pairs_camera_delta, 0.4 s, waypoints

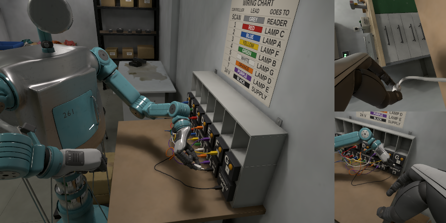R -203 157 565, -8 53 84, 97 -15 18, 16, tips 16 25 125, 15 69 126, 7 44 74. L 103 194 748, 62 78 -7, 54 -36 76, 2, tips 17 -33 125, 16 -55 125, 7 -45 62. Base. Camera 692, 3 -89 -46

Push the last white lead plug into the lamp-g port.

R: position x=+0 y=+0 z=+0 grip=-1 thumb thumb_x=+0 thumb_y=+0 thumb_z=+0 index index_x=+0 index_y=+0 index_z=+0 middle middle_x=+0 middle_y=-1 middle_z=+0 | L: position x=+19 y=+15 z=-22 rotation rx=+0.5 ry=-0.8 rz=-0.6 grip=-2 thumb thumb_x=+2 thumb_y=-15 thumb_z=-5 index index_x=+2 index_y=+11 index_z=-4 middle middle_x=+0 middle_y=+0 middle_z=+1 | base forward=+0 left=+0 turn_left=+0.0
